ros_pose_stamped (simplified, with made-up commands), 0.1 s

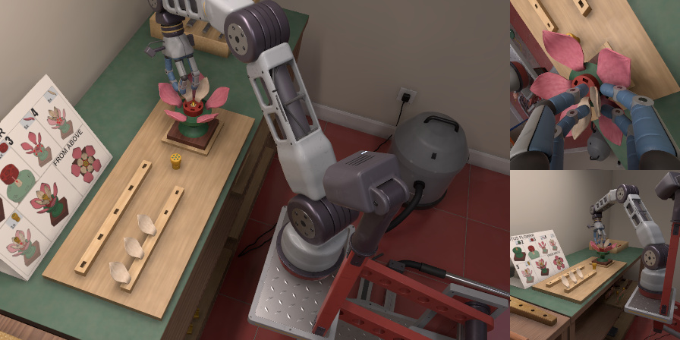R 761 -309 179, -30 26 -92, 73 -56 -40, 17, tips 18 -16 147, 18 17 147, -18 17 147, -18 -17 147. Base. Camera 357 687 1147, 11 -62 -78, -96 -28 9
pose: {position: {x: 0.7606, y: -0.3093, z: 0.1791}, orientation: {x: -0.878, y: -0.432, z: 0.080, w: 0.189}}
gripper: {position: 0.0172}
thumb: {thumb_x: 0.0183, thumb_y: -0.0164, thumb_z: 0.1467}
index: {index_x: 0.0184, index_y: 0.0167, index_z: 0.1467}
middle: {middle_x: -0.0184, middle_y: 0.0168, middle_z: 0.1466}
ring: {ring_x: -0.0184, ring_y: -0.0172, ring_z: 0.1471}
base: {forward: 0.0000, left: 0.0000, turn_left: 0.000}

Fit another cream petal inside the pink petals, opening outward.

pose: {position: {x: 0.7618, y: -0.3111, z: 0.1841}, orientation: {x: -0.878, y: -0.432, z: 0.080, w: 0.189}}
gripper: {position: 0.0174}
thumb: {thumb_x: 0.0183, thumb_y: -0.0165, thumb_z: 0.1466}
index: {index_x: 0.0184, index_y: 0.0171, index_z: 0.1469}
middle: {middle_x: -0.0184, middle_y: 0.0166, middle_z: 0.1467}
ring: {ring_x: -0.0184, ring_y: -0.0167, ring_z: 0.1472}
base: {forward: 0.0000, left: 0.0001, turn_left: 0.000}
